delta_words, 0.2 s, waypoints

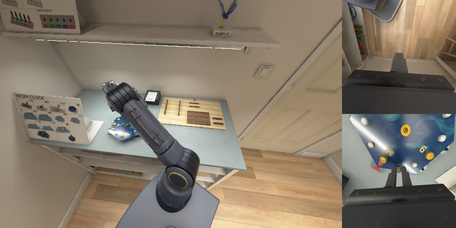R -345 614 545, 1 100 0, -77 1 -63, 13. L -385 434 -267, 0 100 1, -13 0 -99, 0. Base. Head -54 49. Camera 686, 0 75 66, 100 0 0

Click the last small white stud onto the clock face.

R right 2 down 8 near 2 tipaway 0 close 13 L right 0 tipaway 0 B500500500 E501500
